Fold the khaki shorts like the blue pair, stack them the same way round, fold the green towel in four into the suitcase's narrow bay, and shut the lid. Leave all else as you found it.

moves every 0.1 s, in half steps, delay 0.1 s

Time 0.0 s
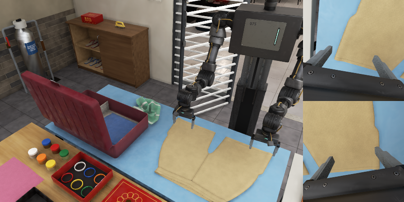C535 R543755539500600500412500548110e586707604 L645754480500600500412500547110e694705540

hold
E490495
E465484
E431470
E401457
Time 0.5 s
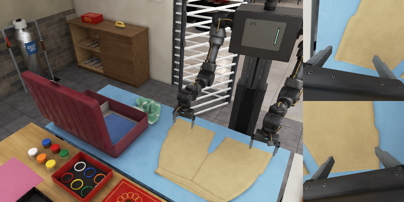C535 R543755539500600500412500548110e587707604 L645754480500600500412500547110e694705540

E387450
E392452
E417463
hold
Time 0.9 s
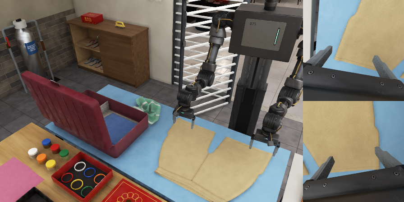C535 R543755539500600500412500548110e586707604 L645754480500600500412500547110e694705540

hold
hold
hold
hold
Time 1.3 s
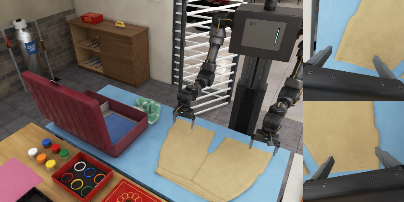C535 R543755539500600500412500548110e586707604 L645754480500600500412500547110e694705540

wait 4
Re506500494
hold
Re506496487
hold
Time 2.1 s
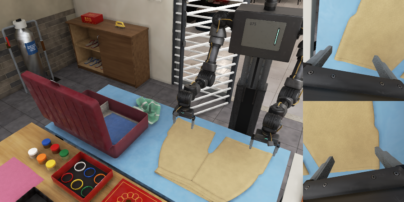C535 R543755539500600500412500548110e587707602 L645755480500600500412500547110e694705540

Re501492484
hold
Re496490480
Re493488477
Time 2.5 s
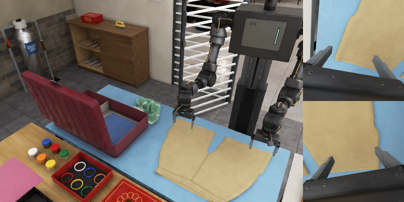C535 R543755539500600500412500548110e587706599 L645755480500600500412500547110e694704540

Re491488476
Re490488480
R490486503500502500500
R477468507500504500500
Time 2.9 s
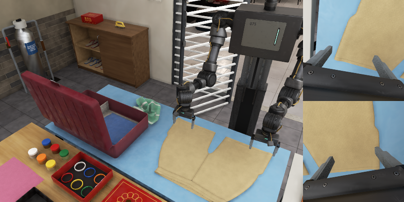C535 R543755539500600500412500548110e586703595 L645755480500600500412500547110e694705540

R466456512500504500500
R476470509
R490488505
hold
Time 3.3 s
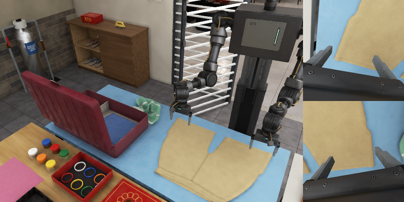C535 R538748541500600500413500550110e586702592 L645755480500600500412500547110e694705540

R500500500500502500500
hold
hold
R479488495497502503500
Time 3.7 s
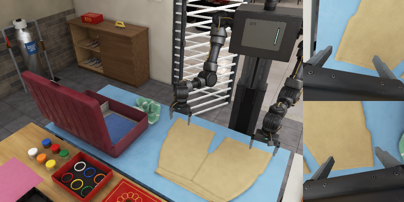C535 R538748541500600500414500550110e586702592 L645755480500600500412500547110e694705540

R455476489494506506500
R427462484488510511500
R413456481483514513500e442478502
R404452484482514515500
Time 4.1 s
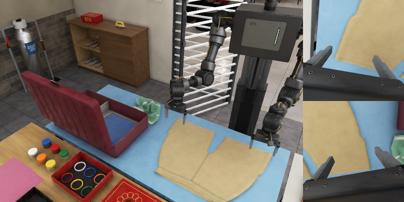C535 R525741538493599492417499556110e577699592 L645755480500600500412500547110e694705540

R404452491482514515500
R407454500485514512500
R409454507489514509500
R413456513497510501500
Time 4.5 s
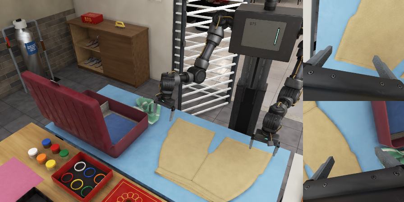C535 R504731538483597484424498565110e565694595 L645755480500600500412500547110e694704540

R413458519503508497500
R412458523506508494500
R411460527506510494500
R412460529506510494500
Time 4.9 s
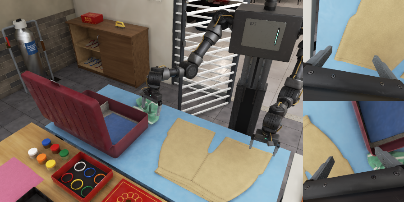C535 R488724542487598488427498569110e550682594 L644755480500600500412500547110e694704540

R411460533506510494500
R410462535507508492500
R411464539505508491500
R418466542504508493500
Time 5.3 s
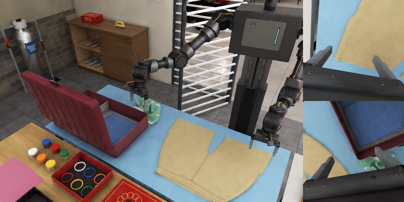C535 R469716549492599493432499573110e533662597 L645755480500600500412500547110e694704540

R432472538504506495500
R449480531503504497500
R464486524504504499500
R481492513
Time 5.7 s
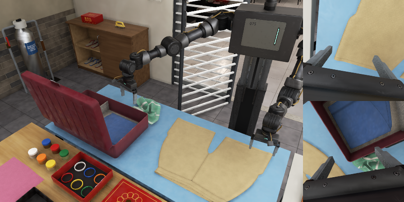C535 R458712557495600496435500576110e526643597 L644754480500600500412500547110e694704540

hold
hold
hold
hold
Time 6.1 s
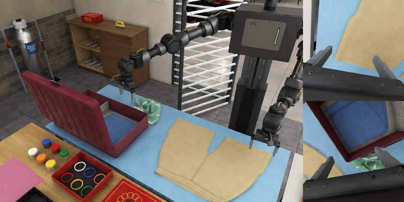C535 R457711557494600497435499576110e526641596 L644755480500600500412500547110e694704540

hold
hold
R503500497
hold
hold
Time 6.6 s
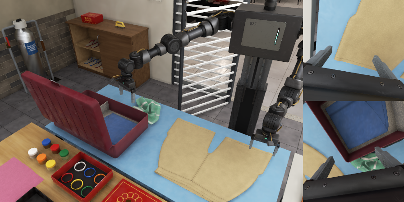C535 R457712556494600497435499576110e526642596 L645755480500600500412500547110e694704540

R500498500
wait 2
R519502487495498503496e504548514 L504494499497500501496
R537504477494496506490e519594519 L508488501494500504490
R560510472492494510500e542626512 L515480501490500505500
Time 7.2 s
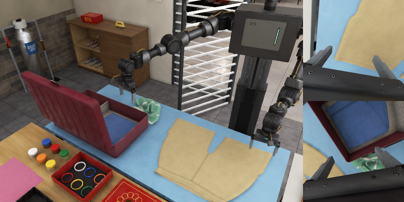C535 R459712554493600495434499575110e527651598 L645754480499600499412500547110e696705541

R578510463490492511489e566628493 L517476499487500506488
R592512459487490513500e583624480 L520474498485500508500
R595510456487492514493e590606471 L520474498484502509493
R596512459487492514500 L520474498485502508500
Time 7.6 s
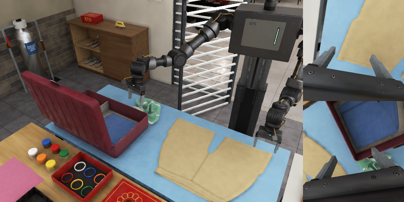C535 R475713547485598487430499571087e543675595 L648749480494599489412500547087e702709545

R594512460487490514494 L517474499485500508494
R593512462487490514500 L515474499485500508500
R593512462487490513494 L515476499487500508494
R598512461490492511500 L515476499487502508500
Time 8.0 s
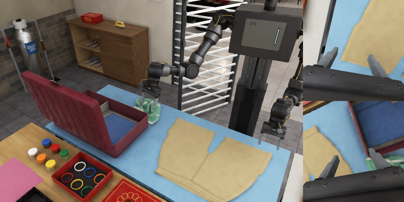C535 R494716539476594476426498567075e562690590 L652744480489597479412500548075e708711548

R597510463490492509495 L517476499487502506495
R596510465490490505500 L517476499488504504500
R596510467491490501495 L516476501489506502495
R599512468494490500500 L515478501491508501500
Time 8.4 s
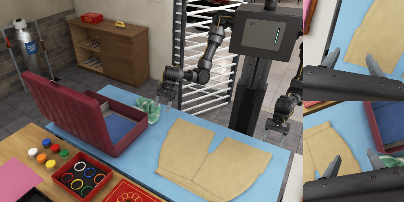C535 R513718531472591468422498562065e579698589 L655739480484594471413501550065e713713551

R599512470494492500495e573522497 L515478501491508501495
R600512473494492500500e571520501 L515480501491506501500
R600510473494490500495e567520508 L515478501491506501495
R601510475494490500500e563520515 L515478501491506501500
